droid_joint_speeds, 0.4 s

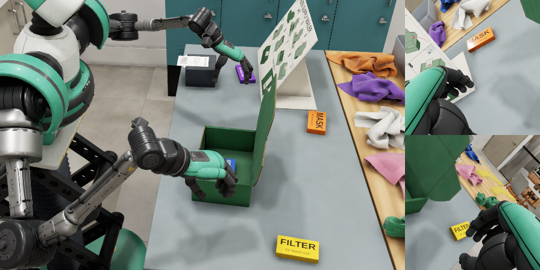R joints 20 49 17 122 72 -85 -8, 473 -306 1024, 18 10 -98, 85 49 20, 26, tips 15 27 124, 21 67 125, 5 68 125, -12 68 122, -27 70 109. L joints 27 62 -12 120 48 -81 37, 501 315 934, 0 -1 -100, -100 -8 0, 87, tips 15 4 125, 21 -97 125, 4 -97 125, -13 -98 121, -27 -97 106. Torso joints 234. Base. Camera 498 -1047 1719, -5 80 -60, 100 8 2

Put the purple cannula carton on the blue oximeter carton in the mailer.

[0.00, 0.00, 0.00, 0.00, 0.00, 0.00, 0.00, 0.74, 0.000, 0.000, 0.000, 0.000, 0.000, 0.000, 0.000, 0.000, 0.000, 0.000, 0.000, 0.000, 0.000, 0.000, 0.000, -0.15, 0.19, 0.31, -0.53, 0.33, 0.29, -0.48, 0.10, 0.000, 0.000, 0.000, 0.000, 0.000, 0.000, 0.000, 0.000, 0.000, 0.000, 0.000, 0.000, 0.000, 0.000, 0.000, 0.000, 0.000, 0.000, 0.000]
